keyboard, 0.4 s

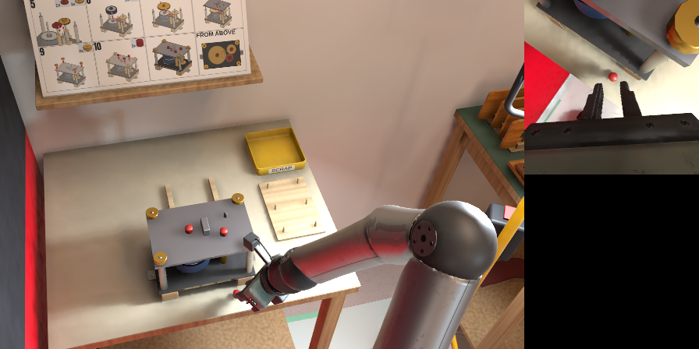R 32 1047 610, -40 87 29, 58 0 81, 24. Base. Camera 1100, 5 74 67, 100 -6 0

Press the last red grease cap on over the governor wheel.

> a4 f9 w4
